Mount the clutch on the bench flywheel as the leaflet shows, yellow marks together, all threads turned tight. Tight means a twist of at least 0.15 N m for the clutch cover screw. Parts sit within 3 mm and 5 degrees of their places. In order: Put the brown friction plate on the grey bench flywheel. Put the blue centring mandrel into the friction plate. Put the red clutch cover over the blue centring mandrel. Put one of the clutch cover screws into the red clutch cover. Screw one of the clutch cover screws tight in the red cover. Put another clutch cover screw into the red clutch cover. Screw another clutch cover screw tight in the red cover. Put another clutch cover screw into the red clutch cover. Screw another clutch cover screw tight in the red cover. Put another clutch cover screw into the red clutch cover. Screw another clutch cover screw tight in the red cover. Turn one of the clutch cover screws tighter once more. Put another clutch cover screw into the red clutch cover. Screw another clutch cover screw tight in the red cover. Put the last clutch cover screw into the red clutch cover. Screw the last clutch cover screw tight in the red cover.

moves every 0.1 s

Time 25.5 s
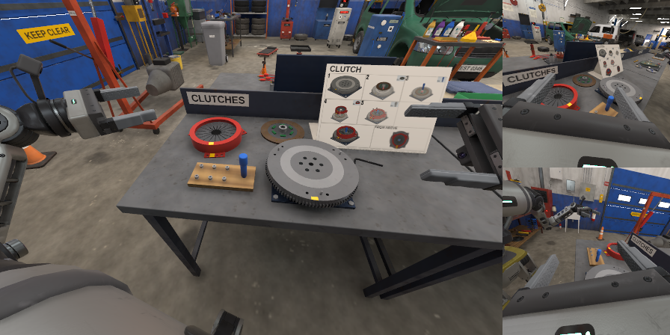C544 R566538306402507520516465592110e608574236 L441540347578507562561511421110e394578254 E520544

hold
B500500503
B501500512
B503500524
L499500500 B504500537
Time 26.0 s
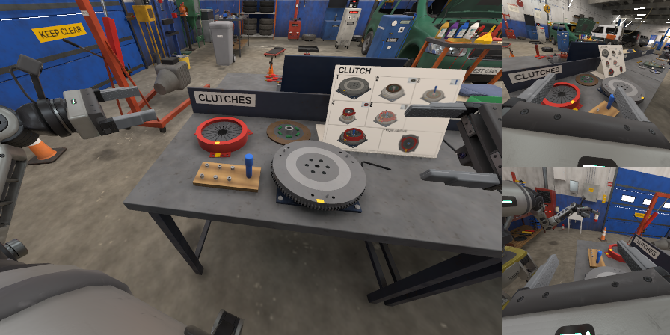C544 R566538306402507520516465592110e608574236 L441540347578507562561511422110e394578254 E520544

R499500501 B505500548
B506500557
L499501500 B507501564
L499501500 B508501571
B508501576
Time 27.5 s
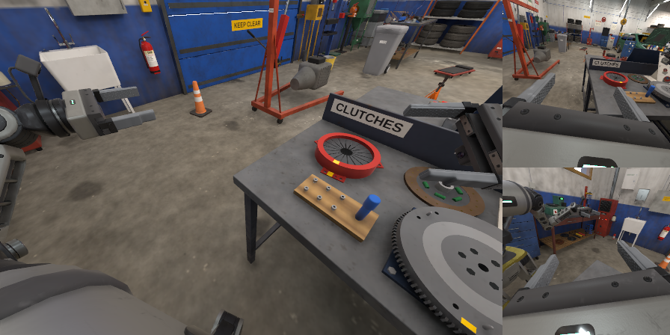C544 R566538306402507520516465592110e608574235 L441540346578507562561511422110e395578254 E520544

L502500501 B502500504
B506500490
B513500475
R502501501 L501500501 B522499461
R502501501 B530498448
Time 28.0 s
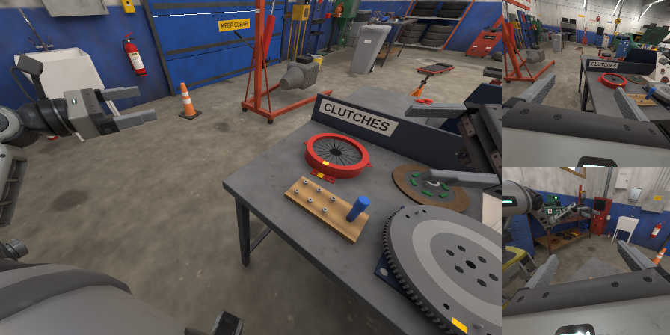C544 R566538306402507520516465592110e607574237 L441540347578507562561511421110e393578250 E520544

L502500501 B536498438
R501500500 B539498431
L501500501 B540498428
B540497428
B538497432
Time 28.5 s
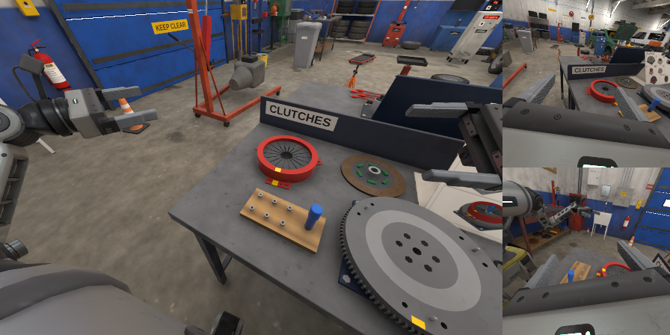C544 R566538305402507520516465592110e607574236 L442540347578507562561511421110e393578249 E520544

B534498439
B529499449
B522499461
R499500500 L499500499 B513499476
L498500498
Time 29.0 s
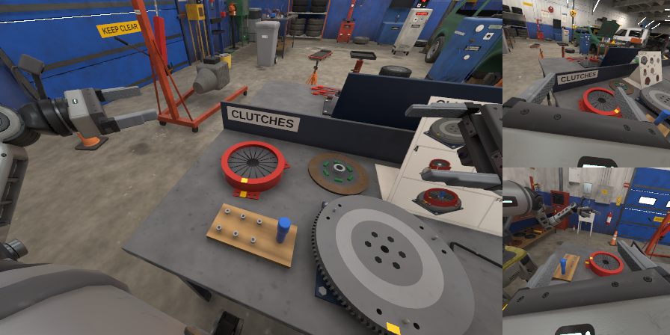C544 R566538305402507520516465592110e607574236 L441540347578507562561511421110e394578253 E520544

R498499499
hold
L500500500
hold
R500500500
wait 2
E497500
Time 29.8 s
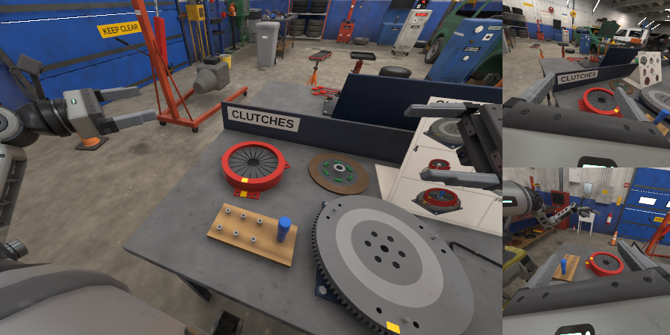C544 R566538306402507520516465592110e608574236 L441540347578507562561511422110e394578254 E520544

E480500
E453499
E430498
E424498
E442499
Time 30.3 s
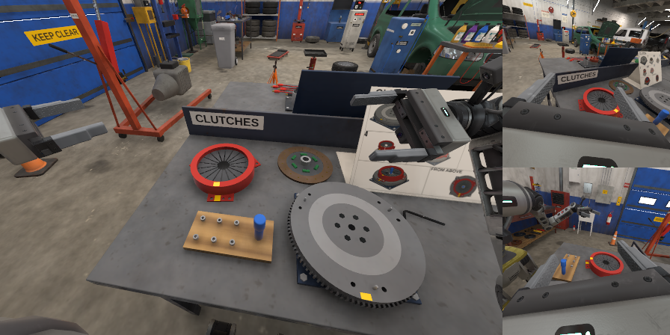C544 R546538319400507496494465593110e603574261 L415540329561507579578511438110e391578228 E507544

hold
hold
hold
hold
hold
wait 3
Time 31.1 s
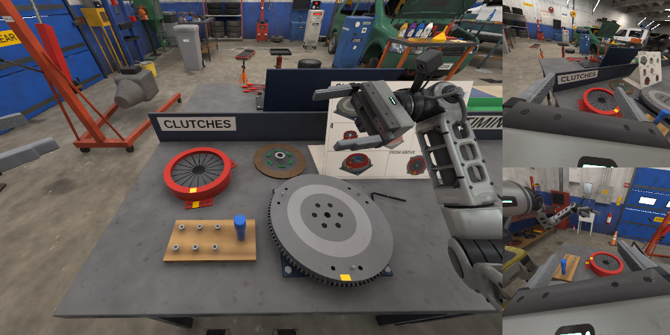C544 R535538323401507485483465592110e599574272 L404540318552507585584511447110e392578215 E500544

L501500502501500501500
L502500505502500502500
L503500507503500504500
L503499510504500505500
L505499513505500506500
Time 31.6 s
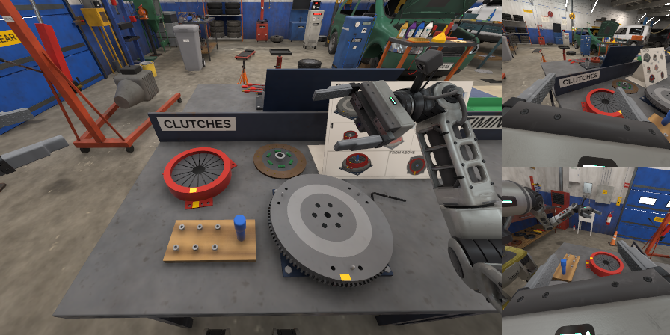C544 R535538323401507485483465592110e599574272 L405540322552506585583519448110e392578217 E500544

L506499515506500508500e499502513
L508498517507499510500e499502515
L510497520508499511500e498501517
L512496522509500513500e497500518
L513495523511500515500e497499520
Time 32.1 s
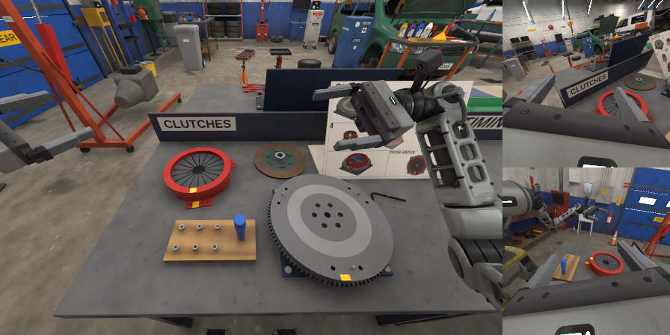C544 R535538323401507485483465592110e599574272 L411539333550504586577543453110e390579226 E500544

L514494524512499517500e497498520
L516493525513499519500e497497521
L518492525514499520500
L520490525516499522500
L522488525517499524500
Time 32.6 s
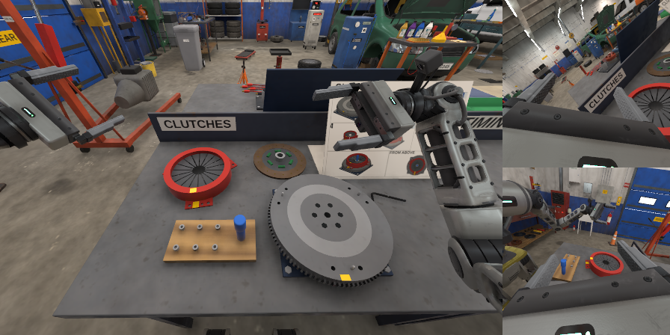C544 R535538323401507485483465592110e599574272 L420534346548499587554579471110e389576238 E500544

L524486524518498526500
L525485523519498528500e496488525
L526484521521498529500e495485524
L527483519523498531500e495484523
L527482516524497532500e495483521
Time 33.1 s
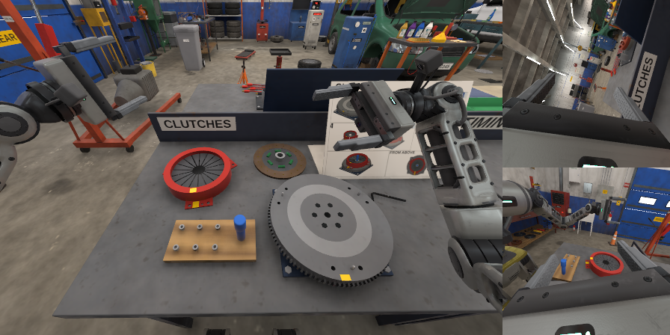C544 R535538323401507485483465592110e599574272 L434526358548491587504600508110e387570251 E500544

L518479508526494531500e495485513
L508476498529491528500e494489501
L505468489532491526500e494491498
L511459485536492525500e495490502
L519454480539494526500
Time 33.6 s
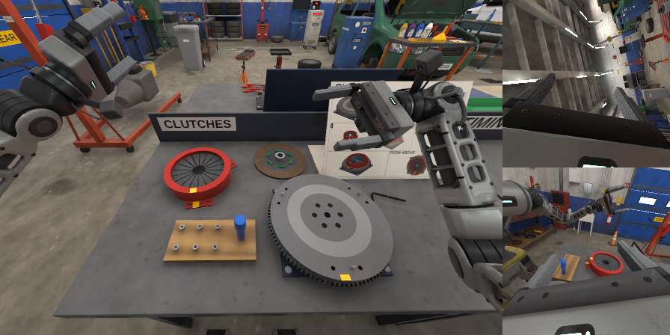C544 R535538323401507485483465592110e599574272 L441509355546463581454568557110e384563254 E500544

L527457473540497527500
L532465467539498528500
L537474463539500529500e497488508
L541485460538501530500e497488507
L542499460537503531500e497489506
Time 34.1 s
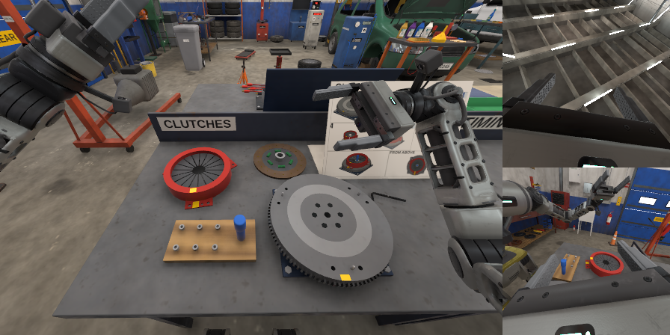C544 R535538323401507485483465592110e598574272 L460495336571447546438484577110e382557258 E500544

L541510460536504532500e498489506
L538522463534505533500e498487506
L535530467535505534500e497485506
L531536472537505535500e499485509
L524542478537506536500
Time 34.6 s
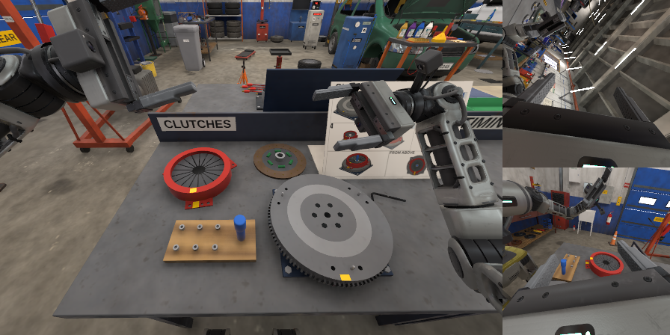C544 R535538323401507485483465592110e599574272 L479509318598483512479412544110e381550262 E500544

L515547486534506537500
L504549494532506537500
L495549501529505536500
L487547506526505535500
L479543511523505534500e499483505
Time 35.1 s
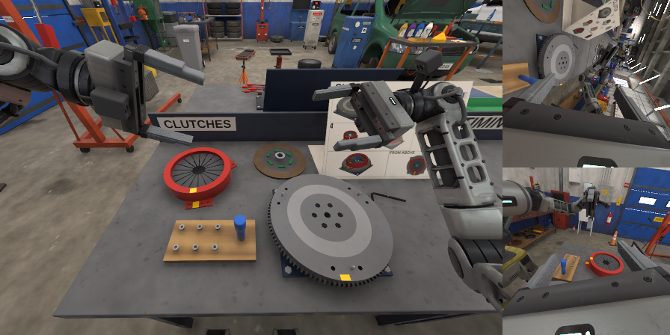C544 R535538323401507485483465592110e599574272 L477535317590543509544411490110e381542266 E500544

L473538515521504533500e498481503
L468531517519502532500
L466525517516501530500
L464520517513501528500
L464514517511500526500e500489502
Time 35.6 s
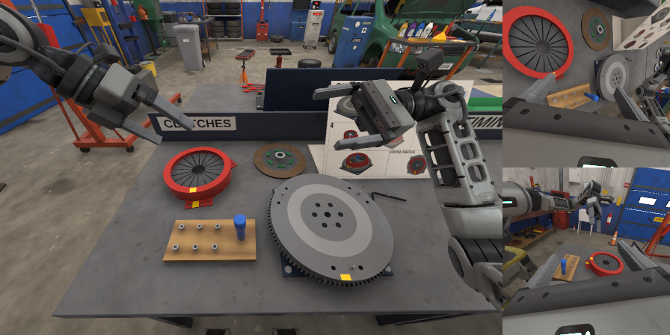C544 R535537323401507485483465592110e599574272 L460549326555580525582454466110e381534267 E500544

L465509515510500524500e500487501
L467505513508499521500e498489498
L469502511507499518500
L473501509505498516500
L478500507504498513500
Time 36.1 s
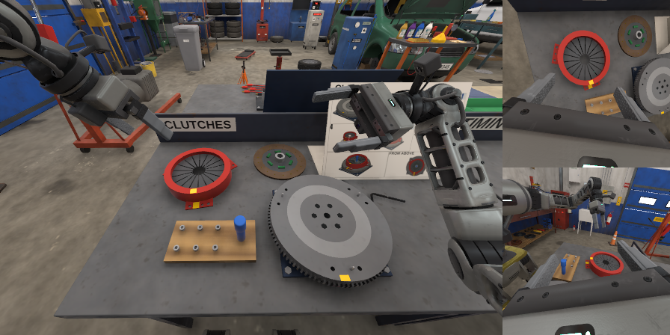C544 R535539323401507485483465592110e599574272 L443551332524590537593490464110e380530267 E500544

L483499506503499510500
L486498504502499508500
L491498502501499505500
L496500501
hold
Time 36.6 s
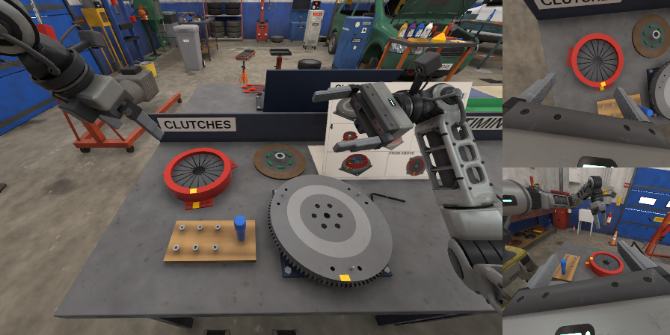C544 R535539323401507485483465592110e598574272 L438551334515591539594500465110e380529267 E500544

hold
hold
R514502498499509497460 L514505497502501499460
R530505497498519494460 L528512495504502499460e502502505
R546507495496527491460 L542518492506503498460e506504510
R556508494494533489480 L550521494507503497480
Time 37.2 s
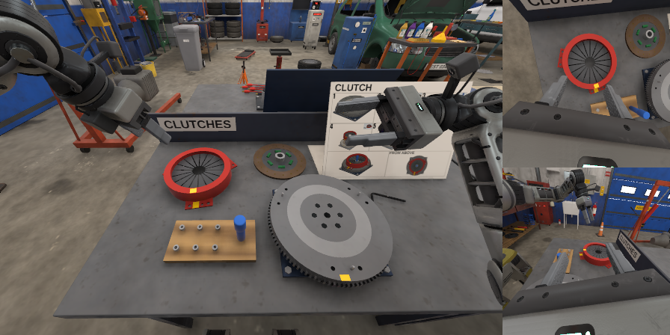C544 R547540322401515509504468595070e609573259 L448555332518588543593500462061e382529270 E500544

R561508493492536489500e532490432 L554523497508504497500
R564508492491537490500e518493437 L555523501508504497500
R566509492489538492500e507498445 L555524507507504496500
R567510491487538493500e500502456 L554524512507504496500
R568510490486538496500 L553523518508504496500
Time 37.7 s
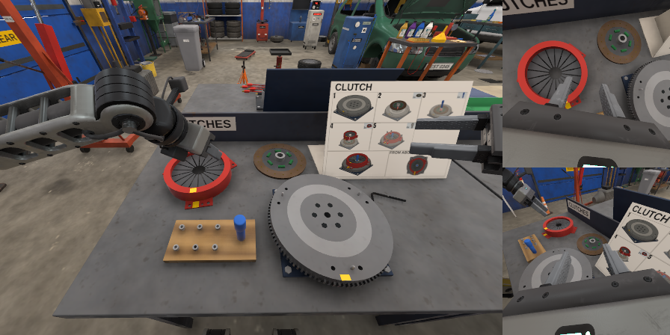C544 R581544318432537563560479577060e618571228 L477568334526580553590500456052e395537285 E500544

R570510488486539498500 L552523522508504496500
R571510487486539500500 L551522526507504496500
R570510486486538502500 L549521530507504496500
R568510485486537504500 L547520533508504496500
R564510485487536505500 L545520535508504496500
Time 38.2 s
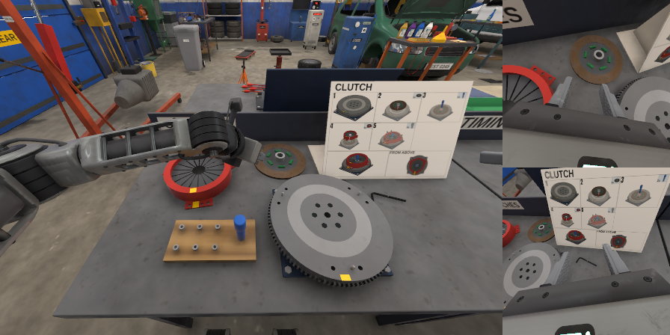C544 R617548311484556581597493524060e617570217 L505579348536570561586500449052e416548296 E500544

R552508487490529505500 L543519537507504496500e537513510
R538506490493521505500 L540517538507503496500e537510508
R521505494496512503500 L532515533506503496500e532509505
R507502498499505501500 L523515525505502497500e524509502
L514512518504501498500
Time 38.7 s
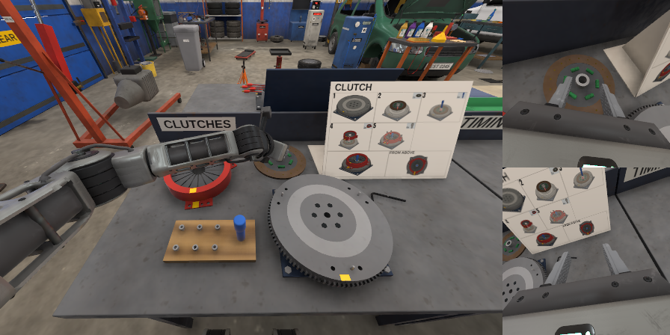C544 R634551306507564576600500491060e618567215 L524588365544560566583500444052e434554300 E500544

L508510512502501499500
hold
R500501500 L500502502
hold
hold
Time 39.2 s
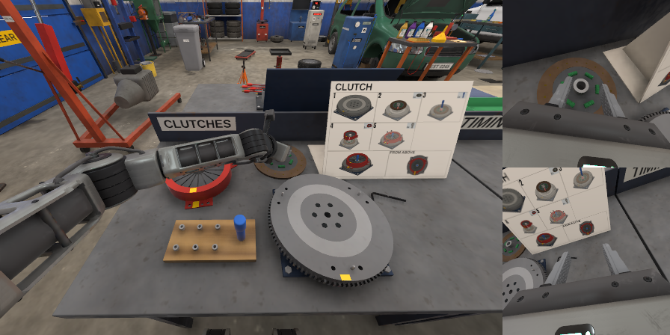C544 R634551306507564576600500491060e618567216 L527591368546559567582500443052e437555300 E500544

hold
L501510507
L503520513500500499500
L504524514
L504520511
